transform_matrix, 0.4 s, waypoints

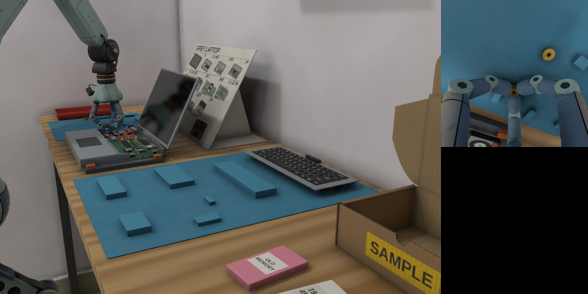R 374 251 4, 0 -1 -100, 100 0 0, 10, tips 0 -13 132, 11 6 132, -12 6 132. Base. Camera 99 -1183 345, 41 87 -28, 90 -43 -2
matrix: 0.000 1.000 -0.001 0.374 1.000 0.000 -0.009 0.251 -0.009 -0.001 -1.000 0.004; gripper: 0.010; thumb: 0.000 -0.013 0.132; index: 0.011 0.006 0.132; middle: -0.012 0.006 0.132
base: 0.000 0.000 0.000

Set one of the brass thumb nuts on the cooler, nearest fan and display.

matrix: 0.000 1.000 -0.001 0.385 1.000 0.000 -0.009 0.161 -0.009 -0.001 -1.000 0.050; gripper: 0.000; thumb: 0.000 -0.012 0.131; index: 0.008 0.004 0.130; middle: -0.008 0.004 0.130
